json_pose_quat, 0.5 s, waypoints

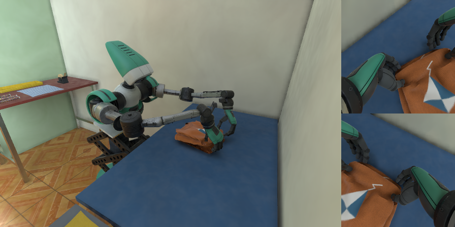R 678 -9 60, -33 30 -89, 94 -1 -35, 38, tips 15 18 124, 21 71 125, 4 72 125, -12 70 121, -28 72 109. L 696 141 61, -40 -20 -89, -91 21 36, 35, tips 15 -21 124, 21 -71 125, 4 -71 125, -12 -70 121, -27 -72 109. Base. Camera 875 -801 585, -45 79 -41, 87 49 1
{"right": {"position": [0.678, -0.009, 0.060], "rotation": [0.229, -0.710, -0.666, 0.021], "gripper": 0.038, "thumb": [0.015, 0.018, 0.124], "index": [0.021, 0.071, 0.125], "middle": [0.004, 0.072, 0.125], "ring": [-0.012, 0.070, 0.121], "little": [-0.028, 0.072, 0.109]}, "left": {"position": [0.696, 0.141, 0.061], "rotation": [0.225, 0.626, -0.745, -0.053], "gripper": 0.035, "thumb": [0.015, -0.021, 0.124], "index": [0.021, -0.071, 0.125], "middle": [0.004, -0.071, 0.125], "ring": [-0.012, -0.070, 0.121], "little": [-0.027, -0.072, 0.109]}, "base": [0.000, 0.000, 0.000]}

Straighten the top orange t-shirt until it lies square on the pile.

{"right": {"position": [0.686, -0.010, 0.062], "rotation": [0.226, -0.709, -0.668, 0.016], "gripper": 0.031, "thumb": [0.015, 0.024, 0.124], "middle": [0.004, 0.071, 0.126]}, "left": {"position": [0.705, 0.140, 0.063], "rotation": [0.221, 0.628, -0.745, -0.047], "gripper": 0.031, "thumb": [0.015, -0.023, 0.124], "index": [0.021, -0.070, 0.126]}}
